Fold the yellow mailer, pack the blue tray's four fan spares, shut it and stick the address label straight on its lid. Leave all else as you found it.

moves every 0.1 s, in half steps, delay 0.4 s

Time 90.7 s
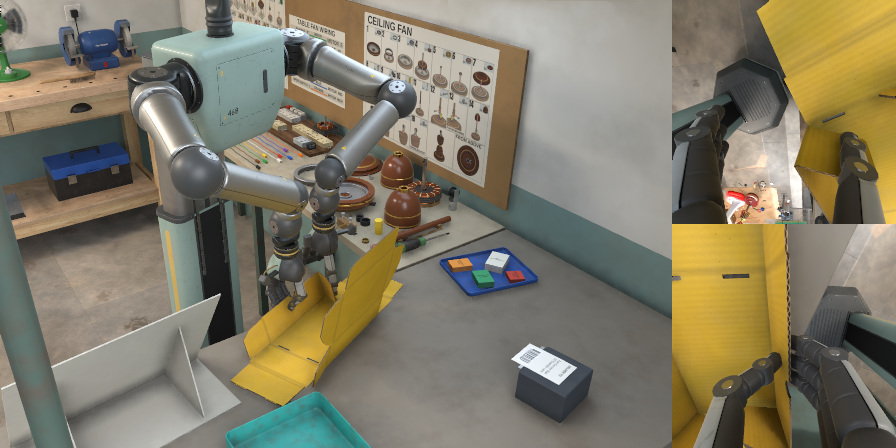C529 R471749589498600501413498549000t500490644i523506647m500505646r477504646e435637539 L488751624497600508543509410126t500576645i523426647m500426647r477426647e535643660

L500500502t500499500
hold
hold
hold
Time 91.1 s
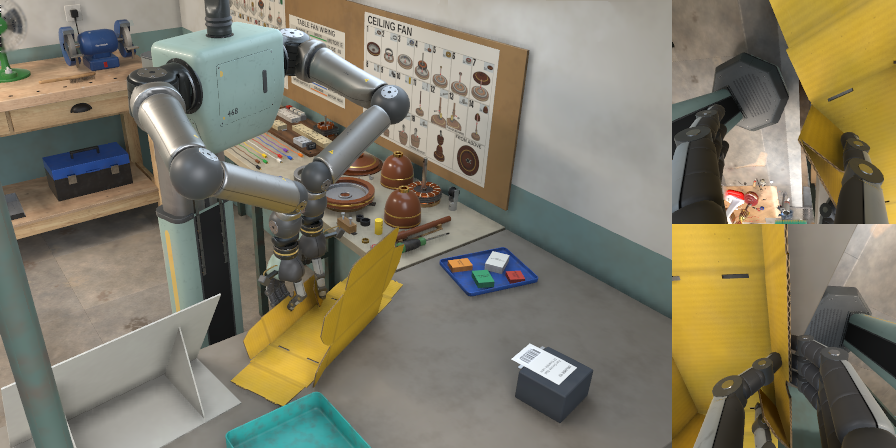C529 R471749589498600501413498549000t500490644i523506647m500505646r477504646e435637539 L484752623497600508543508410126t500577644i523426647m500426647r477426647e534644659

Lt500499501
L499500504
hold
Lt500498501
hold
Lt500498501
L503494503t500498501
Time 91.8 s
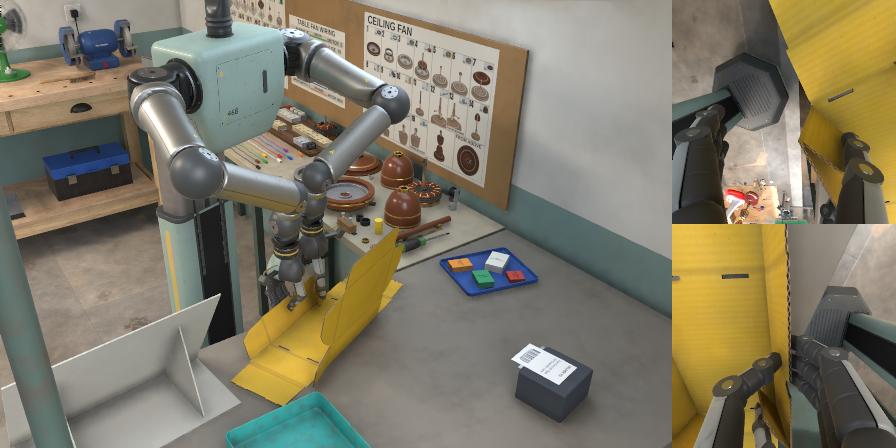C529 R471749589498600501413498549000t500490644i523506647m500505646r477504646e434637539 L484752623497600508543508410126t500577645i523426647m500426647r477426647e534644659

L517466510500504500500
Ri500485492m500488494 L532438521500506500500t500498501
L541434539498508499500
L546444560493508496500t500499500
R496498501 L555468587486510495500t500501500
R496494501 L560496613482514494500t500501499
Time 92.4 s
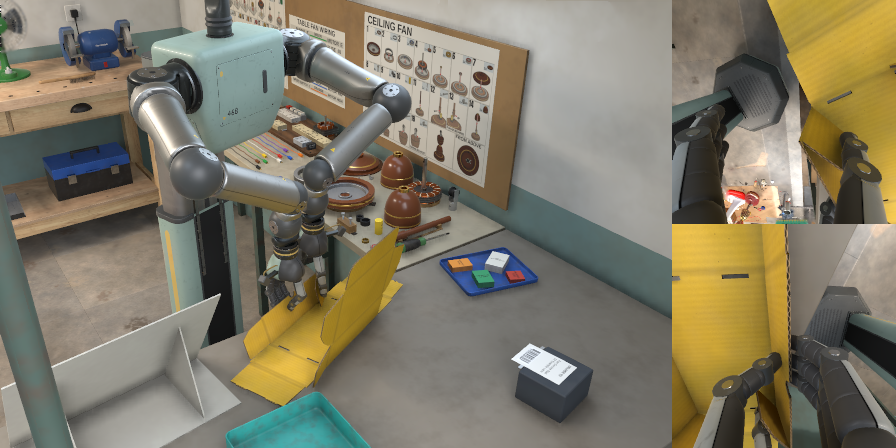C529 R471749589498600501413498549000t500490644i523506647m500505646r477504646e435637539 L486747624497600508542508409126t500575645i523426647m500426647r477426647e538638662

R498492500504500499500 L554516624478514493500e547502661
R498488499507500496500 L544526623475510492500e533508677
R495488495511500493500 L515540608475478490500e510540662
R492488494513500493500 L482554585477440489500t500501500e491578618
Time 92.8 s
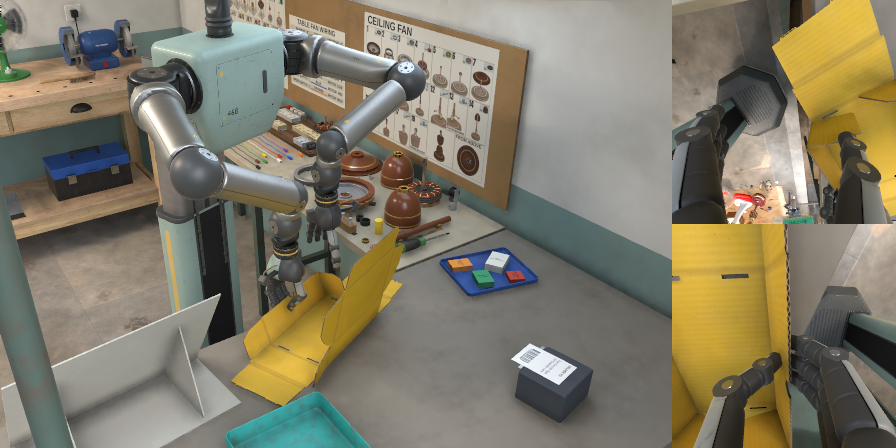C529 R470749589498600501413497549000t500490644i523505646m500505646r477504646e434637539 L497737639500600500535500406126t500575646i523426647m500426647r477426647e550632685

R494490493509500494500 L477554555479446491500e479572588
R497494495507500496500 L488548528483476492500e475552589
Ri500487494r500488494 L500544515488496493500e470540594
R500498498503500497500 L505536513490500492500e472528577
